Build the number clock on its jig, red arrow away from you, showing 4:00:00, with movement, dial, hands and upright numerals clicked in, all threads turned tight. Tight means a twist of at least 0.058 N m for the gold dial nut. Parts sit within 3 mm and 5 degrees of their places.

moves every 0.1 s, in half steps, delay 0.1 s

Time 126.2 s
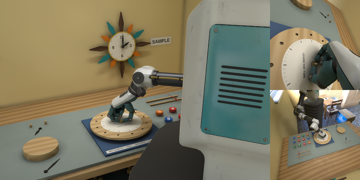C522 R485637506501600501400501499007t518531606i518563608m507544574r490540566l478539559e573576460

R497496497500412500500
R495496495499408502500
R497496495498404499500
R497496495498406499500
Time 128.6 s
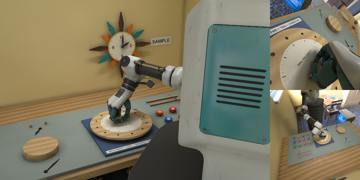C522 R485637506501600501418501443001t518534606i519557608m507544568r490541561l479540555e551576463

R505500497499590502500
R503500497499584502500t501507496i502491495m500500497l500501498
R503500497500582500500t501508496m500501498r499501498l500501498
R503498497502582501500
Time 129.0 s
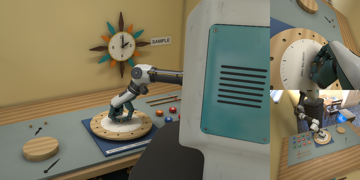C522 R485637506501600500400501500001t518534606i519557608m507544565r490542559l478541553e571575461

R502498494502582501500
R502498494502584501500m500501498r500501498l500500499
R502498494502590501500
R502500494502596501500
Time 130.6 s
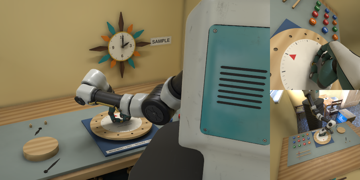C522 R486637505500600501598500520002t518535606i520557608m507546562r490543556l478541551e519587440

R499496496498540499500
R499496498500514500500
hold
hold
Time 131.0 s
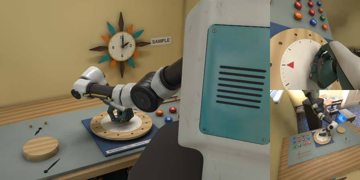C522 R486637504501600500600499494002t518535606i520557608m507546562r490543556l478541551e511579444

R499498498500490500500t501506498i500492495
R501498498500474500500t500502499i500497498
R501498498499440502500t500499500i500501500
R502498499498408501500t500497500i501503500
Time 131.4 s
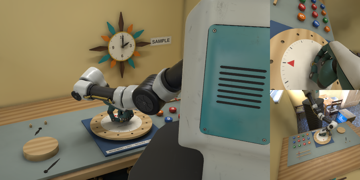C522 R486637505500600501600500506002t518535606i519557608m507546562r490543556l478541551e512581443

R502498499498388499500t500495501i500504500
R502498499501382498500t500498500i500503500
R502496499500384500500
R504496501500384500500i500502500m500500501r500499501l500500501
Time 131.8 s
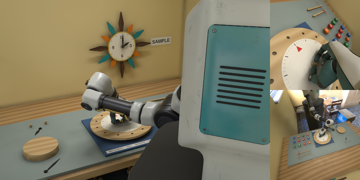C522 R486637505500600500570500572007t518531606i519561608m507546562r490543556l478541551e528593436

R501496502500384500500m500499503r500498502
R501496502502382501500i499501500m500499506r500499504l501497503
R499496502500382500500m500500506r500499503l501498504
R498498499500384500500m499500506r500499507l501499503
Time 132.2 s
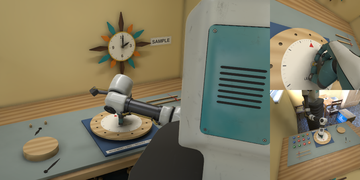C522 R486637506501600500498500600007t518532606i519562608m507544567r490541559l478540553e551598435

R496498499498384501500m499499505r500499505l501500502
R496498499498388501500m500499504r500499504l500500502
R498496501498396501500m500500502r500500502l500500502
R498496499498408501500m500500502r500500502
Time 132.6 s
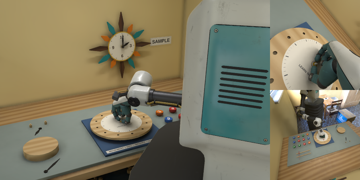C522 R486637506501600501428500569006t518532606i518563608m506544573r490540564l478539557e571589447

R496496499498414501500l501500502
R496496499498416499500
R498496501498420499500
R498496499498420499500l500500501
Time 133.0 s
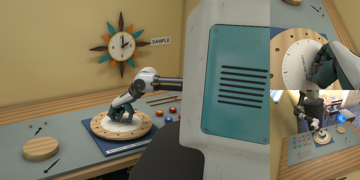C522 R485637506501600501402501518006t518532606i518563608m506544574r490540566l479539559e575578457

R498496499498416501500
R497496497498414501500
R497496497499408502500
R497496495500402500500
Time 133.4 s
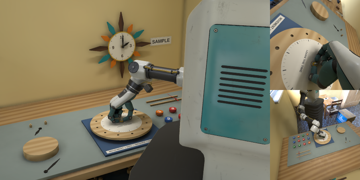C522 R485637506501600500407501462006t518532606i518563608m506544574r490540566l478539559e565576462

R498496493500402500500
R498496491498414499500
R500494492499438498500
R502494494501468498500
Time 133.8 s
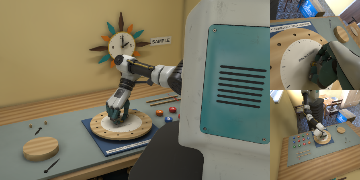C522 R484637505499600500446499416006t518532606i518563608m506544574r490540566l478539559e540575463

hold
Rt500500501
hold
hold
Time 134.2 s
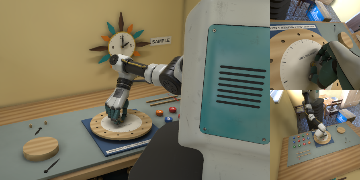C522 R485637505500600500453500412006t518532606i518563608m506544574r490540566l478539559e534573463

hold
Rt500505500i500495500
hold
Rt500503500i500495500
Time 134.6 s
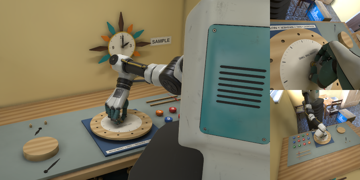C522 R484637505500600500453500412004t518533607i518560608m506544574r490540566l478539559e534573463

Rt500498499i501494499
Rt500498499i501495500
Rt500500499i500498499
Rt500504498i500498498m500500498r500500498l500500499
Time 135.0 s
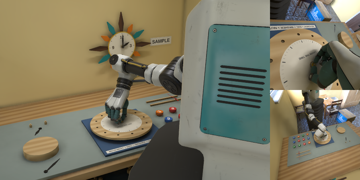C522 R484637505500600500453500412002t517532606i519555608m506544574r490540566l478539559e534573463

Rt501505498m500500497r500500497l501500497
R501496498500508500500t501505498i501497498
R501496496500524500500i501496498m500500497r500500497
R502498499502550501500i501495497m500500497l500501498
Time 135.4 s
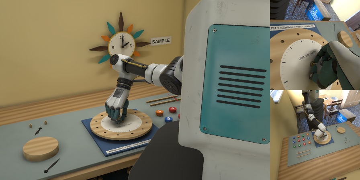C522 R484637506500600500450500413001t518534606i519556608m506544571r490540563l479539557e534573463

R504498499502580501500t500505498i501494497m500500497r500501498
R504498499502596501500t500506498m500500497r500501498l500501498
R504498499500600500500
R505498497500596500500t501507497i501492496m500500497r500501497l500501498
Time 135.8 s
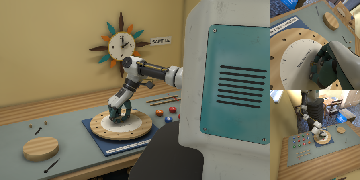C522 R485637506501600501413501450001t517534606i519557608m506544568r490541561l479540555e554576463

R503498497499590502500
R503500497501582502500t502508496i502491495m500501498r500501497l500501498
R503500497502580501500
R502498494502580501500t501508496m500501498r499501498l500500498
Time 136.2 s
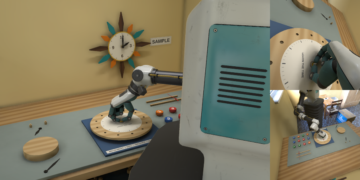C522 R485637506501600500400501507001t517534606i519557608m506544565r490542558l478541553e572576461

R502498494502582501500
R502498494502586501500
R502498494502596501500
R502498494502606501500
